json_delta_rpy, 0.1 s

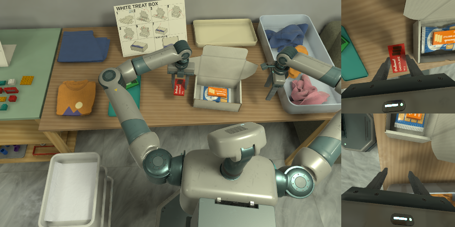R 618 -258 886, 0 0 -100, 100 -1 0, 76. L 601 204 883, 0 1 -100, 3 -100 -1, 54. Base. Camera -260 169 1981, 53 5 -85, 11 -99 1

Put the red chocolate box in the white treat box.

{"right": {"position": {"x": 0.0, "y": -0.3, "z": -0.1}}, "left": {"position": {"x": 4.9, "y": -22.5, "z": 0.6}, "rotation": {"roll": 0.1, "pitch": 0.1, "yaw": -0.3}, "grip": 0.39}}
